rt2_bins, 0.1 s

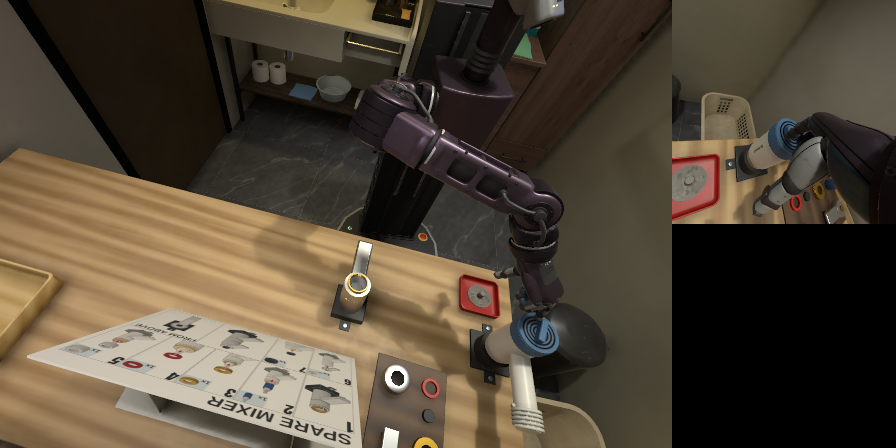R 530 66 193, 0 0 -100, 79 61 0, 58, tips 13 -10 103, 13 84 105, 5 37 62, -9 34 55, -18 33 50. Base. Camera 763 -305 693, -57 3 -82, -8 99 10

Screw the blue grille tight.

0 135 131 131 128 128 128 63 128 128 128 128 129 127 128 128 128 128 128 128 128 128 128 128 128 128
